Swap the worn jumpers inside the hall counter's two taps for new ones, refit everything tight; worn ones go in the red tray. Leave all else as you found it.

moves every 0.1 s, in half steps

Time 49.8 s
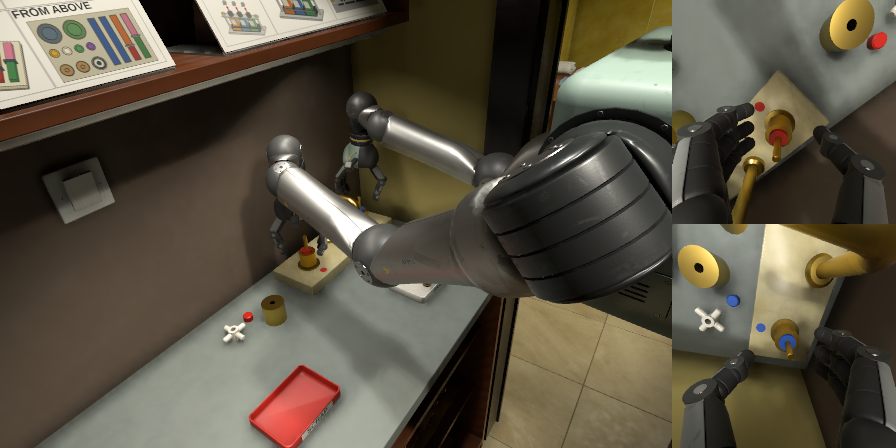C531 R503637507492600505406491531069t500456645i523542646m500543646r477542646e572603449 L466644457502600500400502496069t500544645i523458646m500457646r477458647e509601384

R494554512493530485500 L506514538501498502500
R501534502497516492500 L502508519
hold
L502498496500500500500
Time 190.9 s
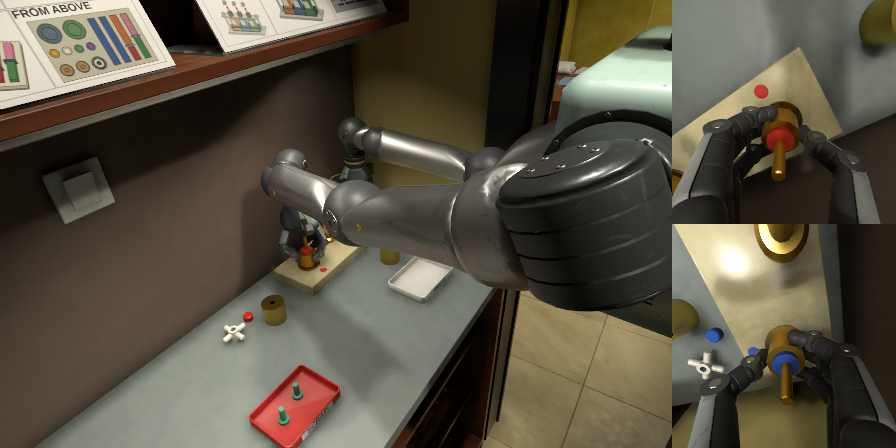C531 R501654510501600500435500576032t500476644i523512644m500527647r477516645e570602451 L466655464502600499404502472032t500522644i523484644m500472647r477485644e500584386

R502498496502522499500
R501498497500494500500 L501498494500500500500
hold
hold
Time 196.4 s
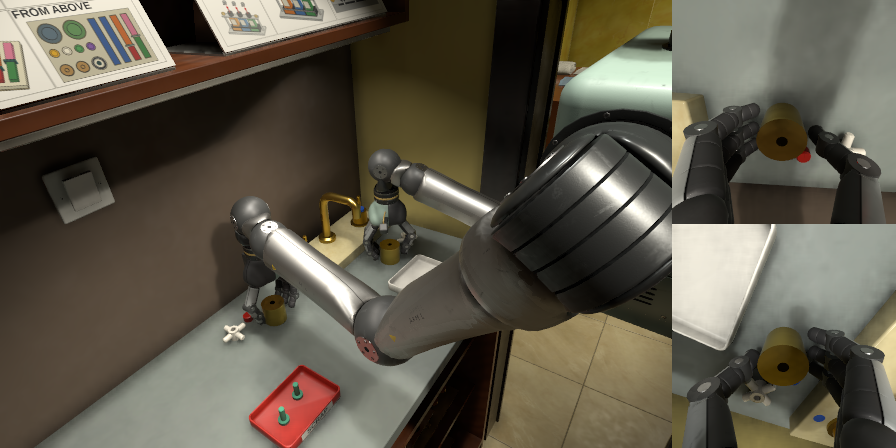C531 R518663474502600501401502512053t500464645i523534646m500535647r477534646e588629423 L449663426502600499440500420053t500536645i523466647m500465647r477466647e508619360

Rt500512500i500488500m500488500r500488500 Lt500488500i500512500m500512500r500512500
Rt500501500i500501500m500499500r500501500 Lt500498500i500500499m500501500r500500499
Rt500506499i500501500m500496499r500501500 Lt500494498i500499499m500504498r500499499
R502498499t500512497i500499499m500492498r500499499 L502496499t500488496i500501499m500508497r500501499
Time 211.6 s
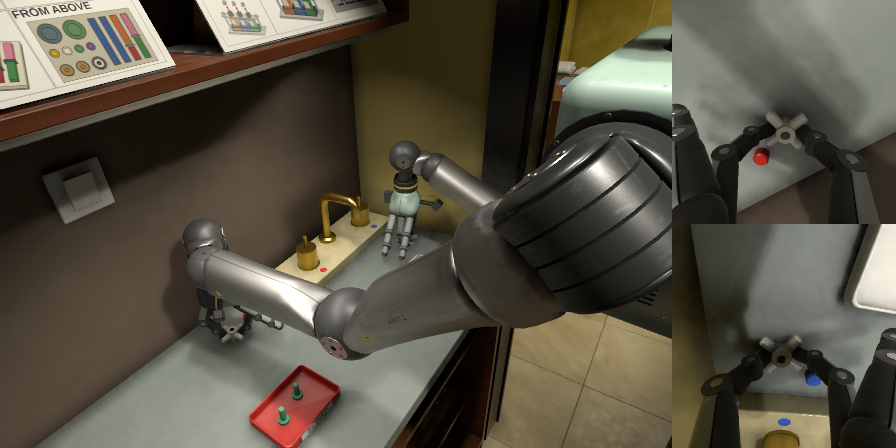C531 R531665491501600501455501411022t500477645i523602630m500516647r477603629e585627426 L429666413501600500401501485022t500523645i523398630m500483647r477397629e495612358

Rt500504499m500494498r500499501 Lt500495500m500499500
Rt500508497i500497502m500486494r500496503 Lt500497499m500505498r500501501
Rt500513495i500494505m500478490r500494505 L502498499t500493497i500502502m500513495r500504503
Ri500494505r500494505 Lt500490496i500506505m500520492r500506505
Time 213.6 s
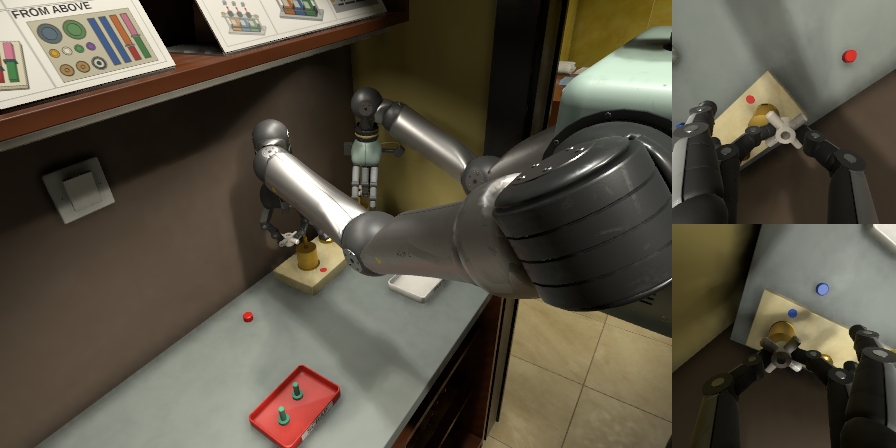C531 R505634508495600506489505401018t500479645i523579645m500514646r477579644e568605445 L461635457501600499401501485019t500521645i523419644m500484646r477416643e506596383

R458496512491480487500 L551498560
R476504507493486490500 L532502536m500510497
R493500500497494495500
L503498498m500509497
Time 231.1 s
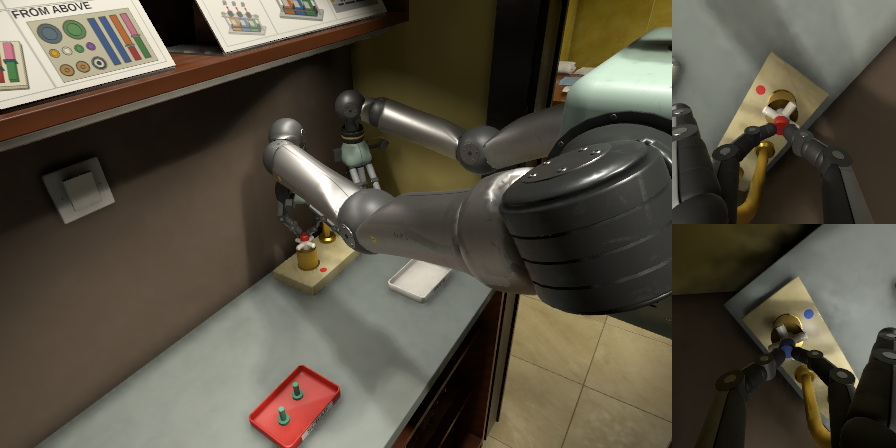C531 R501637511500600504539504408006t500493643i523600632m500516646r477598633e566592456 L466638464500600501401500512006t500508644i523400632m500484646r477403634e505588386

hold
hold
hold
Re505508497
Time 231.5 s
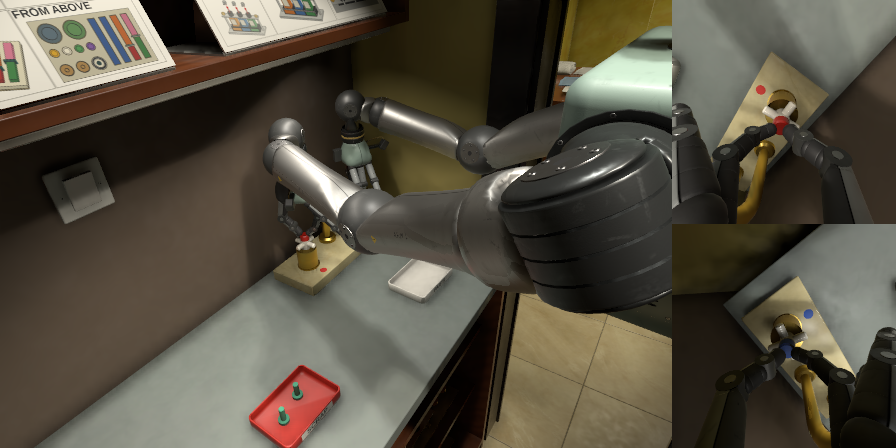C531 R501637511500600504539503408005t500493643i523600632m500516646r477595636e566592456 L466638464500600501401500512006t500508644i523400632m500484646r477403634e505588386

Re506516491
Re505516494
Re505514497
Re505512497
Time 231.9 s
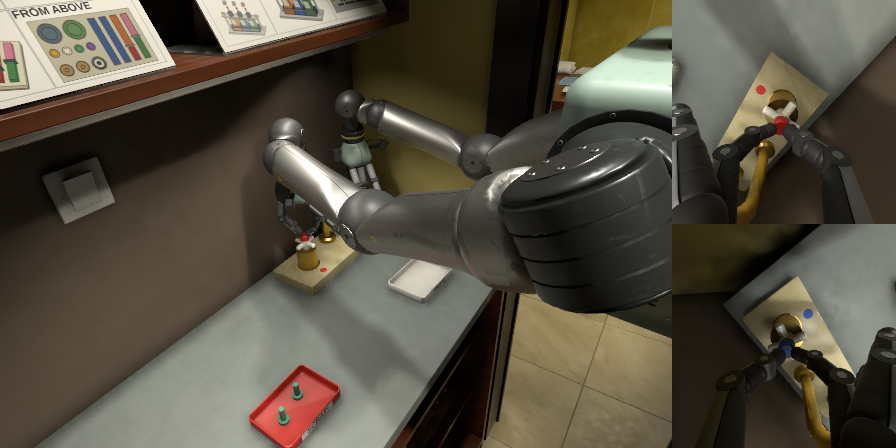C531 R501637511500600504539503408005t500493643i523600632m500516646r477595636e567596454 L466638464500600501401500512006t500508644i523400632m500484646r477403634e505588386

R500506500
R500500500t500501500m500496499r500502498e504504499 L501502502t500501500m500507498
R500490500t500499500m500499500r500501500e502500499 L501492502t500515502i500499499m500494500r500497498
R507482495506502505500m500501500e509518492 L493486486504500502500t500531502i500498498m500479501r500495496
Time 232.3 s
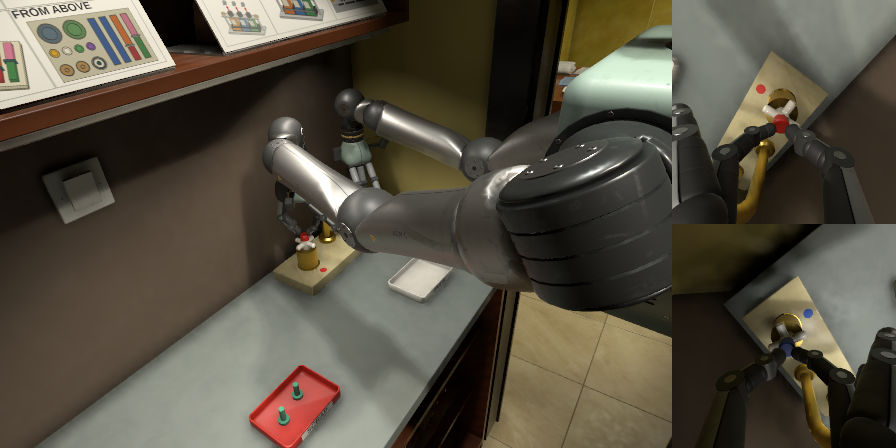C531 R500636511499600504539504408005t500493643i523600632m500516647r477594637e568598453 L465637464500600501401500512015t500514645i523400632m500482646r477401632e505588387

R521476488515502514500e526554475 L479482459507500507500t500534501i500497497m500474501r500495496
R537478472521502520500t500492501i500501499m500504500r500504497e542580459 L468482430515500511500m500479500
R545478456525502522500t500487501i500502498m500508500r500506495e552584449 L459480409521500517500
R548482447525502522500t500484501i500502498m500510500r500506495 L452482399526500521500i500496496
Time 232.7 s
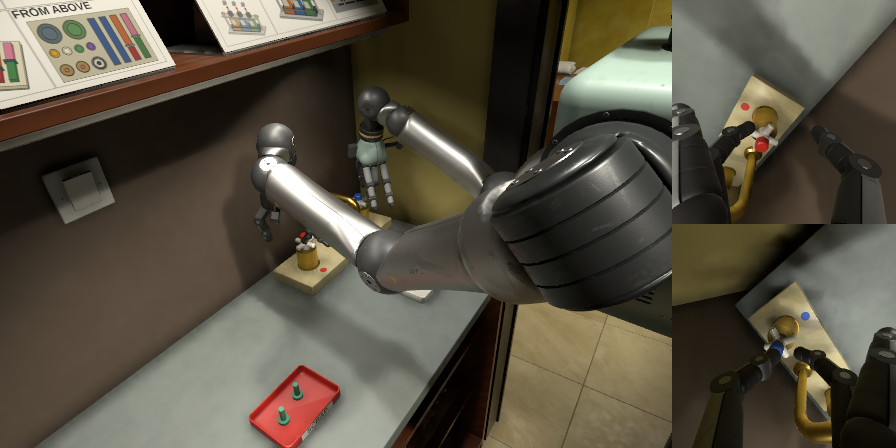C531 R507632507487598518536521409014t500487644i523599632m500519646r477598633e576614444 L458634452492599511401491511065t500541646i523401632m500459647r477398629e511603380

R554484438524500520500t500485501i500503497m500511500 L442482392530500526500
R558486433523498516500t500486501i500504496m500512500r500504496 L441482390530498526500i500497498e530574435
R552488437520496511500t500486500m500512500r500503497 L449484406521498520500e519554443
R539490451513496508500t500487500m500512500r500503497 L463486433512500514500i500497497e508528465
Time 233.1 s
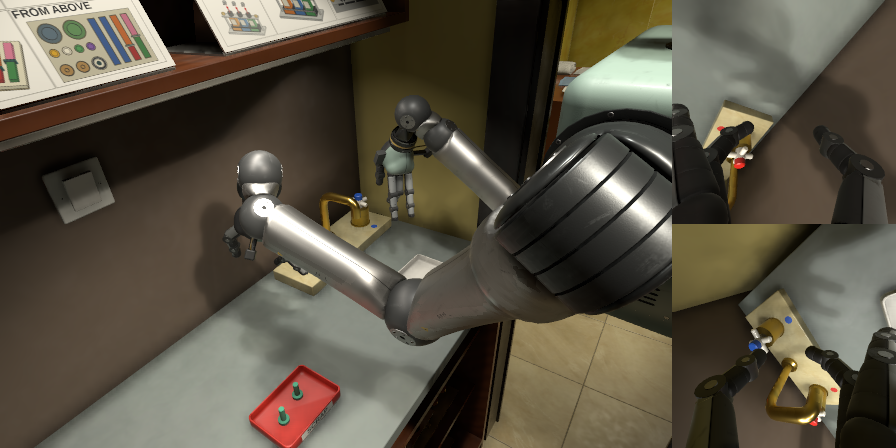C531 R518629493475591534533541415045t500470645i523599632m500533647r477600632e592628431 L446630430476592531404473507069t500544645i523399631m500457647r477397629e519618368

R522494475t500487500m500512500r500504496 L482492466e500512483
Rt500489500m500510500 Li500499499
Rm500505500 L498500501500500500500
Rm500501500
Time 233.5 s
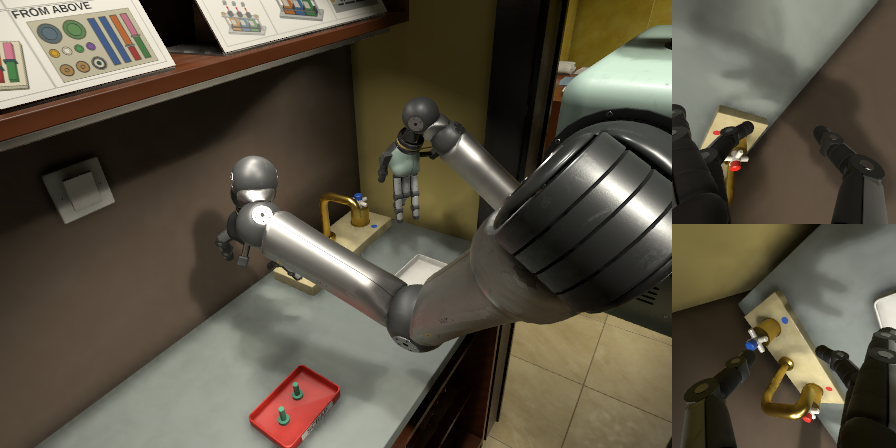C531 R521628490473590535533543416070t500457645i523599632m500545647r477600632e594630428 L443629426474591533405470507069t500544645i523397629m500457647r477397629e520620366

Rm500499500
L505496497
Rm500499500
R501500502m500499500
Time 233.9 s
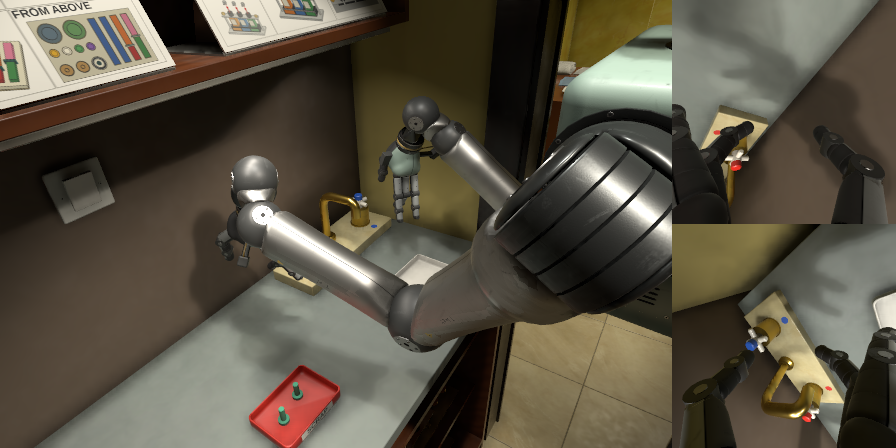C531 R521628490473590535533543416070t500456645i523599632m500544647r477600632e594630428 L444629426474590533405470507069t500544645i523397629m500457647r477397629e520620366

hold
hold
hold
hold
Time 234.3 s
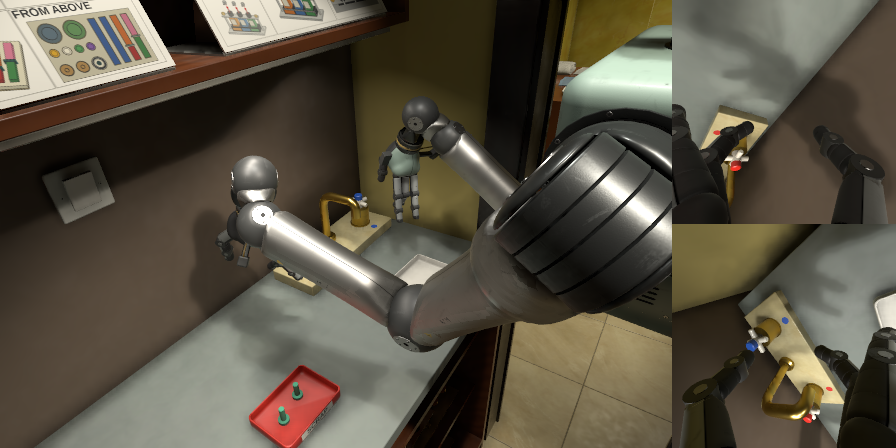C531 R521628491473590535533543416070t500456645i523599632m500543647r477600632e594630428 L443629426474591533405470507069t500544645i523397629m500457647r477397629e520620366

L502498499
hold
hold
hold
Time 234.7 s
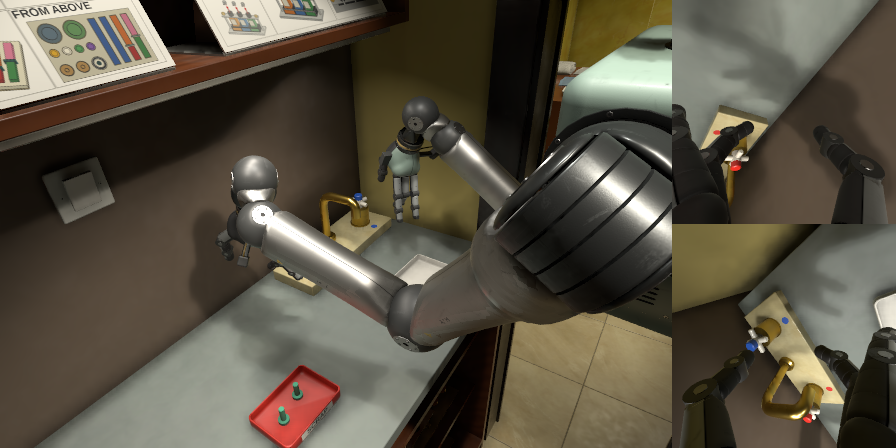C531 R521628491473590535533543416070t500456645i523599632m500543647r477600632e594630428 L443629426474591533405470507069t500544645i523397629m500457647r477397629e520620366

done
